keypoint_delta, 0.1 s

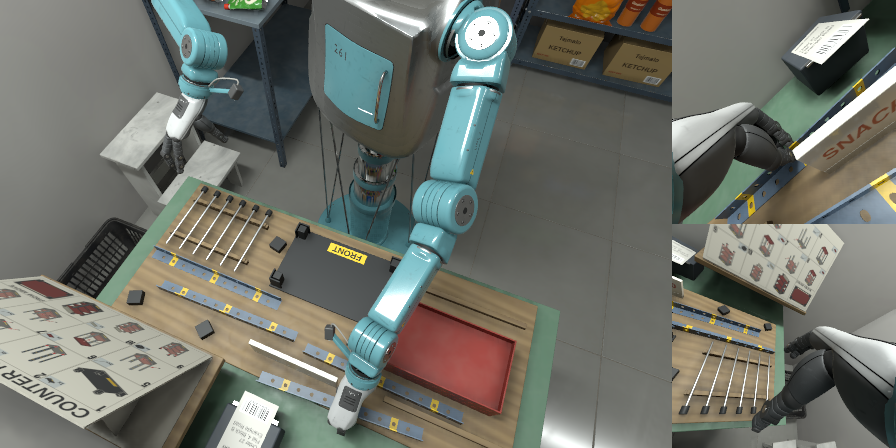R -303 688 588, 10 99 -1, -77 7 -64, 96, tips 15 -12 123, 21 106 124, 4 106 125. L 6 911 90, 0 100 -1, 37 0 93, 0, tips 15 -41 124, 23 -53 125, 4 -52 125. Base. Camera 1785, -1 86 51, 100 1 0

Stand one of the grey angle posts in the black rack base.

R500500500 L498484495499499499498499499t504477490i498511495m501511494
